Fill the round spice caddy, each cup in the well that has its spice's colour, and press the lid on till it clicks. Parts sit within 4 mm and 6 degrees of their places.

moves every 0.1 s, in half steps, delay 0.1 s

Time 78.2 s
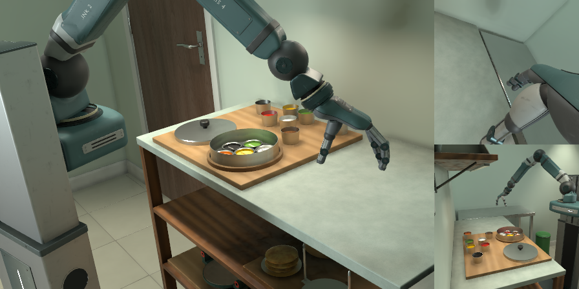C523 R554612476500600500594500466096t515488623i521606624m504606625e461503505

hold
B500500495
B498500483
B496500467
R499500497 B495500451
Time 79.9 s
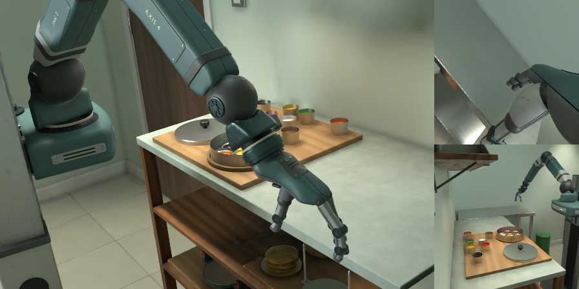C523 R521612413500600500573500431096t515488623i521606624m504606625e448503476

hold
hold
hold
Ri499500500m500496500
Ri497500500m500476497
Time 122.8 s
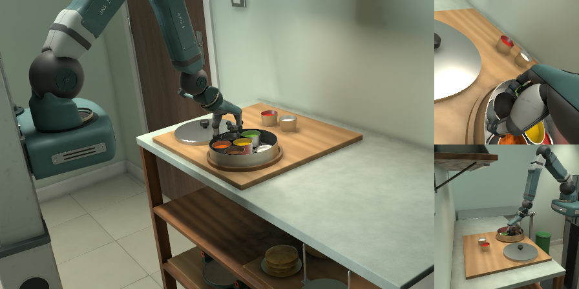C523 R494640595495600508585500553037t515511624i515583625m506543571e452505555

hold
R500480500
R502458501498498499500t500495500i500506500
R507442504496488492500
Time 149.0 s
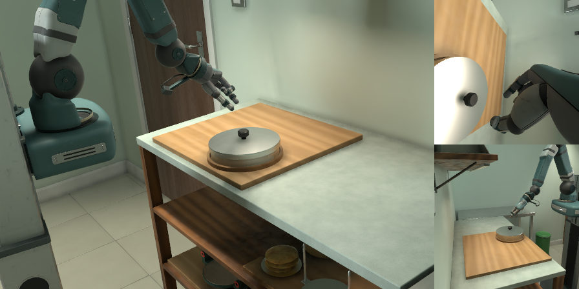C523 R498609579559579484526500596025t515518624i515575625m506544574e432486536

hold
hold
hold
hold
hold
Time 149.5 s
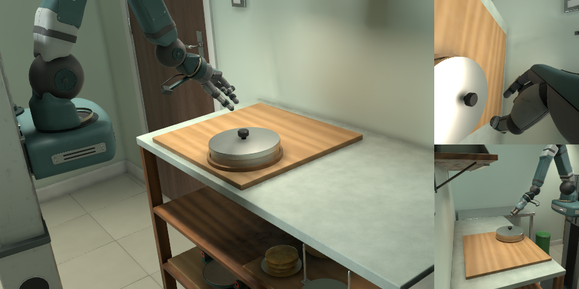C523 R498609579559579484526500596025t515518624i515575625m506544574e432486536

done
